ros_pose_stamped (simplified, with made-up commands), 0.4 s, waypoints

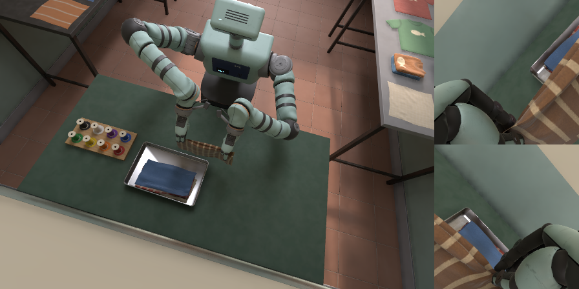R 589 -90 989, 0 0 -100, 100 -2 0, 0, tips 13 39 103, 17 49 104, 4 43 105. L 593 85 961, 0 0 -100, -100 2 0, 1, tips 13 -32 104, 18 -43 106, 4 -48 102. Base. Camera 935 83 1754, -42 -4 -91, -26 96 8
right_pose: {position: {x: 0.5894, y: -0.0902, z: 0.9886}, orientation: {x: -0.715, y: -0.700, z: -0.002, w: 0.000}}
right_gripper: {position: 0.0000}
right_thumb: {thumb_x: 0.0133, thumb_y: 0.0389, thumb_z: 0.1032}
right_index: {index_x: 0.0168, index_y: 0.0491, index_z: 0.1041}
right_middle: {middle_x: 0.0036, middle_y: 0.0434, middle_z: 0.1052}
left_pose: {position: {x: 0.5935, y: 0.0851, z: 0.9615}, orientation: {x: -0.700, y: 0.714, z: 0.001, w: 0.002}}
left_gripper: {position: 0.0008}
left_thumb: {thumb_x: 0.0125, thumb_y: -0.0320, thumb_z: 0.1042}
left_index: {index_x: 0.0177, index_y: -0.0430, index_z: 0.1058}
left_middle: {middle_x: 0.0040, middle_y: -0.0478, middle_z: 0.1025}
base: {forward: 0.0000, left: 0.0000, turn_left: 0.000}

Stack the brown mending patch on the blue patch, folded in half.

right_pose: {position: {x: 0.5886, y: -0.0904, z: 0.9893}, orientation: {x: -0.715, y: -0.700, z: -0.002, w: 0.000}}
right_thumb: {thumb_x: 0.0156, thumb_y: 0.0579, thumb_z: 0.0932}
right_index: {index_x: 0.0168, index_y: 0.0384, index_z: 0.0998}
right_middle: {middle_x: 0.0042, middle_y: 0.0351, middle_z: 0.1008}
left_pose: {position: {x: 0.5928, y: 0.0847, z: 0.9621}, orientation: {x: -0.700, y: 0.714, z: 0.002, w: 0.001}}
left_gripper: {position: 0.0000}
left_thumb: {thumb_x: 0.0154, thumb_y: -0.0553, thumb_z: 0.0931}
left_index: {index_x: 0.0162, index_y: -0.0251, index_z: 0.0975}
left_middle: {middle_x: 0.0040, middle_y: -0.0467, middle_z: 0.1021}
base: {forward: 0.0018, left: -0.0920, turn_left: 0.002}
